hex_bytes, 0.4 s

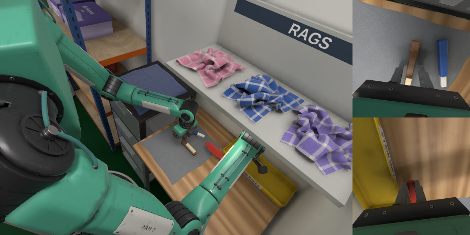R 317 719 355, 1 100 0, -76 1 -65, 19. L 103 746 505, 0 100 0, 76 0 65, 37. Base. Camera 1575, 7 76 65, 100 -9 0

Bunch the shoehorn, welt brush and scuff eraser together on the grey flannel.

800800800800800800FFF8859F17628028005B8A0A800800800
